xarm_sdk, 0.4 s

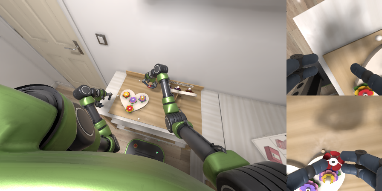R 602 106 114, 0 -2 -100, -11 -99 2, 20, tips 0 -19 130, 12 18 131, -12 18 131. L 355 407 111, 0 0 -100, 86 -50 0, 53, tips 0 36 133, 12 -34 134, -12 -35 135. Base. Camera 99 21 811, 49 14 -86, 28 -96 0
right.set_servo_cartesian([601.8, 106.5, 114.1, 179.1, -0.3, -6.4])
right.set_gripper_position(133)
right.move_thumb(0.0, -18.9, 129.8)
right.move_index(11.5, 18.0, 131.2)
right.move_middle(-11.5, 18.0, 131.2)
left.set_servo_cartesian([354.9, 407.3, 110.8, 179.9, 0.1, 59.8])
left.set_gripper_position(358)
left.move_thumb(0.0, 35.7, 133.0)
left.move_index(11.5, -34.2, 134.3)
left.move_middle(-11.5, -34.8, 134.5)
base.move(0.0, 0.0, 0.0)

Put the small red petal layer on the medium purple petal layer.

right.set_servo_cartesian([512.3, 174.7, 99.3, 179.7, 0.0, -7.7])
right.set_gripper_position(34)
right.move_thumb(0.0, -16.2, 128.4)
right.move_index(11.5, 15.4, 130.3)
right.move_middle(-11.5, 15.4, 130.2)
left.set_servo_cartesian([355.1, 407.1, 110.8, 179.9, 0.0, 59.8])
left.set_gripper_position(361)
left.move_thumb(0.0, 35.9, 133.0)
left.move_index(11.5, -34.5, 134.4)
left.move_middle(-11.5, -34.9, 134.6)
base.move(0.1, 0.1, 0.0)
